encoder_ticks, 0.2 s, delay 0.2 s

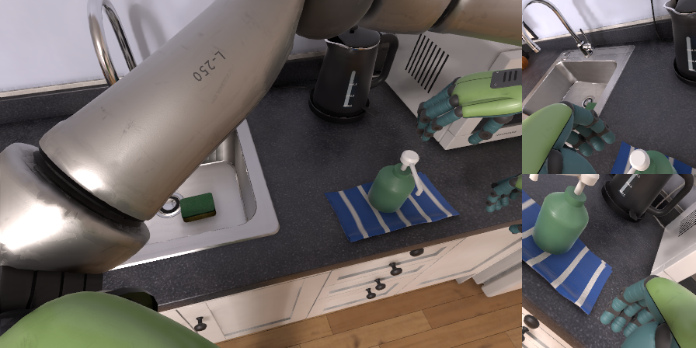R joints 57 41 -53 87 77 -68 -21, 607 -169 965, -1 0 -100, 56 83 -1, 34, tips 15 22 124, 21 72 125, 4 71 125, -12 71 121, -28 74 109. L joints 110 -6 -109 62 98 -115 160, 568 -4 1126, 13 2 -99, 13 -99 -1, 54, tips 15 -13 125, 21 -81 126, 4 -81 125, -13 -82 121, -28 -84 109. Camera 111 44 1445, 50 36 -78, 59 -81 0
2700,2509,1444,3043,2925,1279,1814,34,15,22,124,21,72,125,4,71,125,-12,71,121,-28,74,109,3301,1981,811,2756,3166,739,3866,54,15,-13,125,21,-81,126,4,-81,125,-13,-82,121,-28,-84,109

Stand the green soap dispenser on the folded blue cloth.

2700,2509,1445,3043,2925,1280,1814,35,15,22,124,21,71,125,4,72,125,-12,72,121,-28,74,110,3315,1961,803,2745,3189,738,3868,54,15,-13,124,21,-81,126,4,-81,125,-13,-82,121,-28,-84,109
